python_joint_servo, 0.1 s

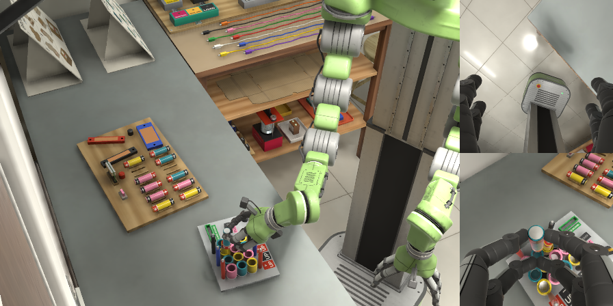R joints -23 28 25 59 5 -137 -141, 631 -155 160, 23 -65 -72, -94 -34 0, 15, tips 19 -15 147, 18 16 146, -18 6 143, -18 -6 143. L joints 11 -16 88 44 112 157 -151, 491 275 160, 0 0 -100, 31 -95 0, 126, tips 18 74 147, 18 -74 147, -18 -74 147, -18 74 147. Torso joints 813. Base. Camera 1392 463 1415, -55 -46 -70, -63 78 -1
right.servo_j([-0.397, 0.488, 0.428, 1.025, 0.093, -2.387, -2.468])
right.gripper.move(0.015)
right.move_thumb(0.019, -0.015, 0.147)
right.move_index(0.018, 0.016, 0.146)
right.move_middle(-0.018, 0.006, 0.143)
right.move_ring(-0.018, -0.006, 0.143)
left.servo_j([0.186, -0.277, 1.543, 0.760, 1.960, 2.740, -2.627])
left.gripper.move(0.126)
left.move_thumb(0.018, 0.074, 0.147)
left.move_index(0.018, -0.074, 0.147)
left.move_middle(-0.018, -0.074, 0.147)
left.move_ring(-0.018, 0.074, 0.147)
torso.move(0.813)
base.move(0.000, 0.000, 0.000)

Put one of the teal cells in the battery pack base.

right.servo_j([-0.395, 0.476, 0.411, 1.025, 0.079, -2.335, -2.470])
right.gripper.move(0.000)
right.move_thumb(0.019, -0.004, 0.142)
right.move_index(0.017, 0.001, 0.140)
right.move_middle(-0.018, 0.000, 0.140)
right.move_ring(-0.018, 0.000, 0.140)
